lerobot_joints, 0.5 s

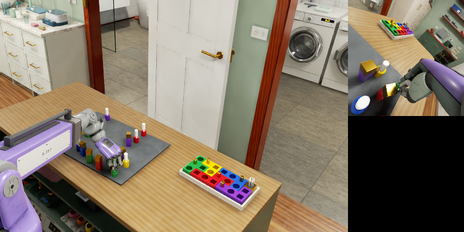R joints -35 77 38 -37 -85 105, 528 195 66, 0 0 -100, 43 -90 0, 9, tips 15 35 122, 23 58 122, 6 61 123, -8 31 77, -18 32 69. Torso joints 702. Base. Camera 9 -794 982, 55 66 -52, 78 -62 5
{"j1.pos": -34.7, "j2.pos": 77.1, "j3.pos": 38.5, "j4.pos": -36.7, "j5.pos": -85.0, "j6.pos": 105.2, "grip.pos": 10, "thumb_x.pos": 14.7, "thumb_y.pos": 35.1, "thumb_z.pos": 121.7, "index_x.pos": 23.3, "index_y.pos": 57.9, "index_z.pos": 121.9, "middle_x.pos": 6.1, "middle_y.pos": 60.7, "middle_z.pos": 122.8, "ring_x.pos": -8.3, "ring_y.pos": 30.9, "ring_z.pos": 77.0, "little_x.pos": -17.8, "little_y.pos": 31.7, "little_z.pos": 69.1, "t1.pos": 702.1, "forward.pos": 0.0, "left.pos": 0.0, "turn_left.pos": 0.0}

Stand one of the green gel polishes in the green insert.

{"j1.pos": -32.2, "j2.pos": 79.5, "j3.pos": 39.6, "j4.pos": -37.0, "j5.pos": -83.9, "j6.pos": 99.9, "grip.pos": 0, "thumb_x.pos": 15.8, "thumb_y.pos": 45.3, "thumb_z.pos": 118.7, "index_x.pos": 22.8, "index_y.pos": 53.5, "index_z.pos": 120.9, "middle_x.pos": 5.8, "middle_y.pos": 56.2, "middle_z.pos": 120.9, "ring_x.pos": -8.1, "ring_y.pos": 29.0, "ring_z.pos": 69.6, "little_x.pos": -16.0, "little_y.pos": 30.6, "little_z.pos": 61.0, "t1.pos": 702.2, "forward.pos": 0.0, "left.pos": -0.1, "turn_left.pos": 0.0}
